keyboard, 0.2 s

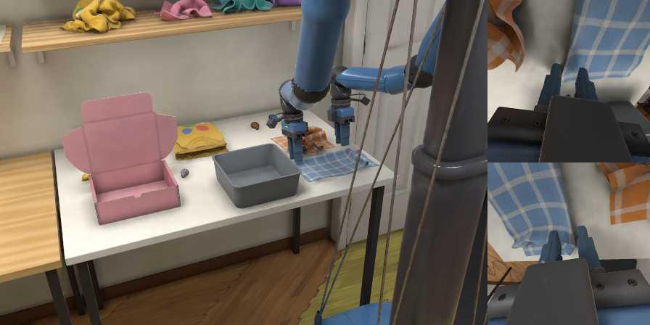R 323 753 1520, 7 98 -19, -32 20 93, 26. L 155 773 1451, 8 97 -22, 36 -23 -90, 24. Base. Camera 1584, -1 48 88, 100 3 0

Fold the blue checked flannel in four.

R> d2 r10 s3 i1 e6 z2 L> a1 r10 w2 i1 z2
